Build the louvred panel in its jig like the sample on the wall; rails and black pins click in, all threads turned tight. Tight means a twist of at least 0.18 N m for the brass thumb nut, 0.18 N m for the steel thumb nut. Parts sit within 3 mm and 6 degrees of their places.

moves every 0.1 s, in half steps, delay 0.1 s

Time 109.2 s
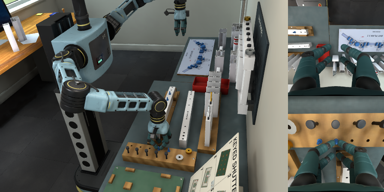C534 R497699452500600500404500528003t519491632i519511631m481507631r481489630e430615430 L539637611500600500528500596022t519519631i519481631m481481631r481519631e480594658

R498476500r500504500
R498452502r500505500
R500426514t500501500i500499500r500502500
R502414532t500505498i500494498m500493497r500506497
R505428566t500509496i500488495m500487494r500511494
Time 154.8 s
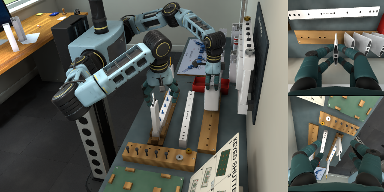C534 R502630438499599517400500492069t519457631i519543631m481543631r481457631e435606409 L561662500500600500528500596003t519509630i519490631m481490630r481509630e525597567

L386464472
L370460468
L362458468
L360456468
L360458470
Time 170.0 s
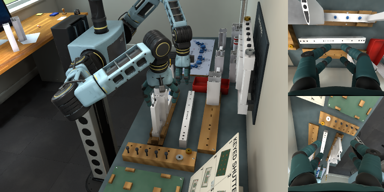C534 R502630438499599517400501493069t519457631i519543631m481543631r481457631e435605409 L533658513500600499526501596021t519519631i519481631m481481631r481519631e513570580

L633514546502502500500e554572527
L631516546e558586527
L623522544e550584517
L597540537500502498500e542580511
L568556527e530568502
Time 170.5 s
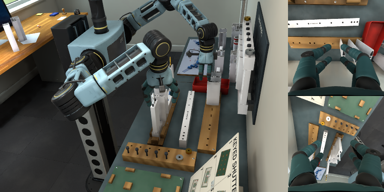C534 R502630438499599517400501493069t519457631i519543631m481543631r481457631e435606409 L560661521499600500528501596021t519519631i519481631m481481631r481519631e523583585

L536564515e522556498
L516560508
L504542504
hold
L498508502
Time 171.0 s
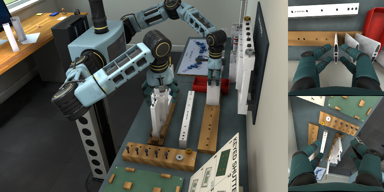C534 R502630438499599517400501493069t519457631i519543631m481543631r481457631e435606409 L569672525499600500529500596021t519519631i519481631m481481631r481519631e528594586

hold
hold
hold
Lt500495500i500505500m500504500r500496500
L500500500
Lt500495500i500505500r500496500
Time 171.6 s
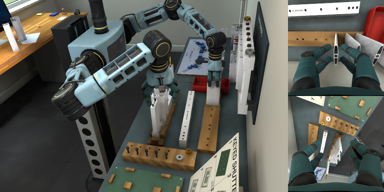C534 R502630438499599517400500492069t519457631i519543631m481543631r481457631e435606409 L569673525500600500529500596020t519518631i519482631m481482631r481518631e528594586

Lt500494500i500505500m500504500r500496500
Lt500495500i500505500m500504500r500496500
Lt500494500i500505500r500496500
Lt500499500i500500499m500504501r500496501
L498496504i500500499m500504500r500496500
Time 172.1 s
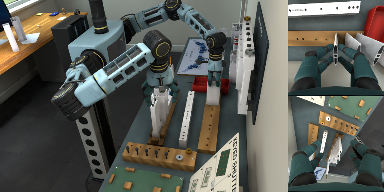C534 R502630438499599517400501492069t519457631i519543631m481543631r481457631e435606409 L569673524500600500529500596006t519510632i519488631m481487631r481512631e528595585

L498478504t500498499i500502499m500501500r500499500
L498458502t500491497i500512496m500509496r500491496
L498444502t500485493i500522491m500518491r500481490
L498442502t500481490i500527486m500525486r500475485
L498458502r500476486
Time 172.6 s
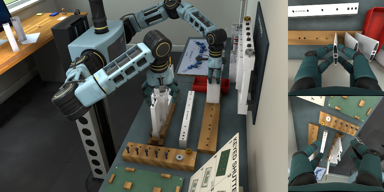C534 R502630438499599517400500492069t519457631i519543631m481543631r481457631e435606409 L569668524500600500529500596004t519509631i519488631m481489631r481510631e527592586

Lt500483491m500523487r500477487
hold
hold
hold
L474494498
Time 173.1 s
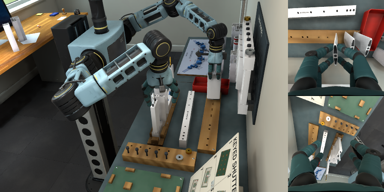C534 R502630438499599517400500492069t519457631i519543631m481543631r481457631e435606409 L569663524500600500529500596003t519508631i519489631m481490630r481509630e527590586

L448490489
L414484481
L392480472500502500500
L376478468
L368478466498502502500
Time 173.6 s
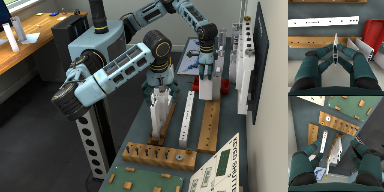C534 R502630438499599517400500492069t519457631i519543631m481543631r481457631e435606409 L556661521501600500529500596003t519508631i519489631m481490630r481509630e525586588

L364478466498502502500
L362478468498502502500
L360480478
L358484490e470456492
L362488508
